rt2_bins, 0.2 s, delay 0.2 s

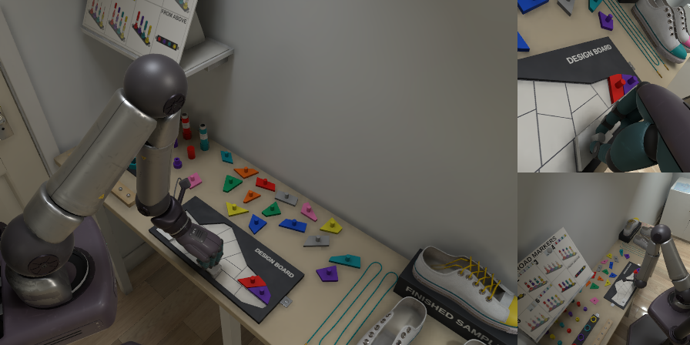R 374 46 39, 0 0 -100, 74 -68 0, 0, tips 15 36 125, 16 58 126, 6 44 65, -10 41 58, -22 41 52. Camera 208 -582 955, 31 65 -69, 90 -43 1

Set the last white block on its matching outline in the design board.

0 127 128 127 128 128 130 255 128 122 130 127 134 130 128 127 128 128 127 128 128 128 128
